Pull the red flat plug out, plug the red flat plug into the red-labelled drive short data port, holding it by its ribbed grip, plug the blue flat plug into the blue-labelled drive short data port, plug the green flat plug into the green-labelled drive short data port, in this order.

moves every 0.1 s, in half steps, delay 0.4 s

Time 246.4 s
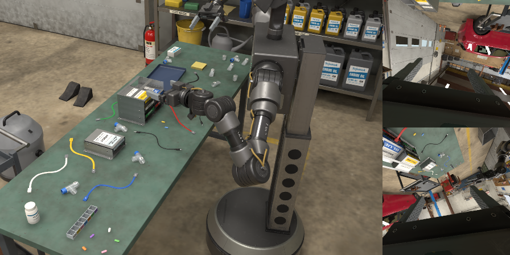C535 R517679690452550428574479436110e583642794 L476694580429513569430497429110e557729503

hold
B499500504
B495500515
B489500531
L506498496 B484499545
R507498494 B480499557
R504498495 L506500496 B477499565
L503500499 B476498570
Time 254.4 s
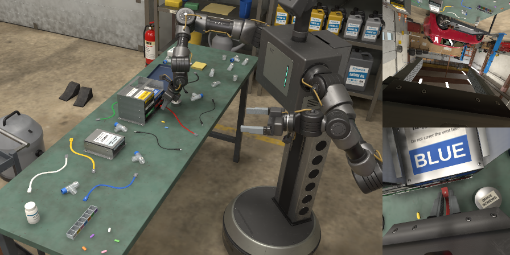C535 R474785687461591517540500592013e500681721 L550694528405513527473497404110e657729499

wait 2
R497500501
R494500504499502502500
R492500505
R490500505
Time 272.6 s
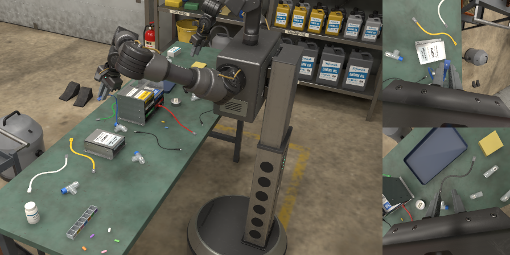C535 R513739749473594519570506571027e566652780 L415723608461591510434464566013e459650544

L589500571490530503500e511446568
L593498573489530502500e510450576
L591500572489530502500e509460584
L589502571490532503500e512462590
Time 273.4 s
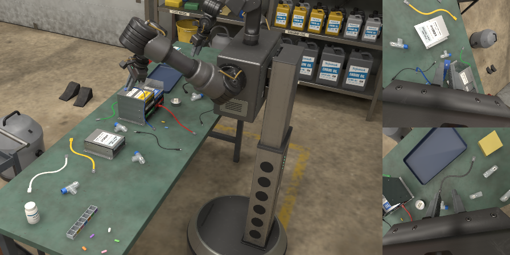C535 R513739749473594519570506571027e567652780 L442723630460591512460471587013e460637564

L592502574490532505500e547474605
L589500571489532502500e554476601
L589500571488530504500e560480599
L591504572490532505500e560488597
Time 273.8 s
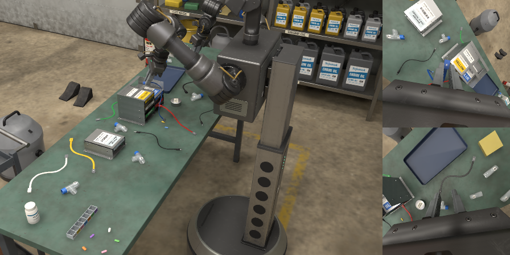C535 R513739749473594519570506571027e566652780 L461724645460591514482478596013e465630585

L586516574490532505500e560502599
L575530575490532505500e553516599
L550558572490530505500e525550599
L520582561492526504500
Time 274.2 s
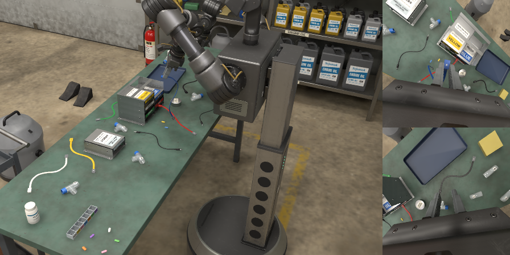C535 R513739749473594519570506571027e566652780 L480724660461591515505486599013e476625607

L490598545495520502500
L467604531497514503500
L456606520497510501500
L453604517497508501500
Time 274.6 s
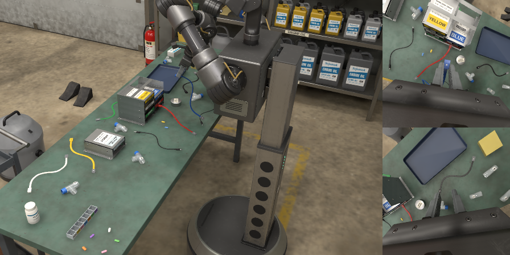C535 R514739749473594519570506571027e566652780 L494733675461591516527494596013e487629628

L453600517497508501500e454598519
L455590518497506501500e446608508
L454566515499504502500e453586495
L455540513499502502500
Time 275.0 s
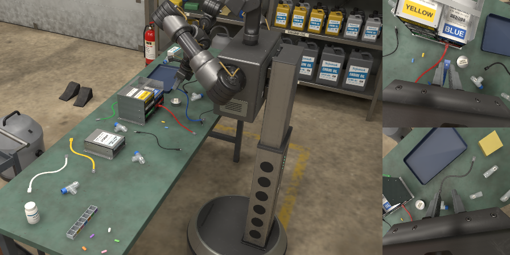C535 R513739749473594519570506571027e567652780 L488754682462591517537498593013e482647641

L464518510
L478506507
L486500503
L491500501
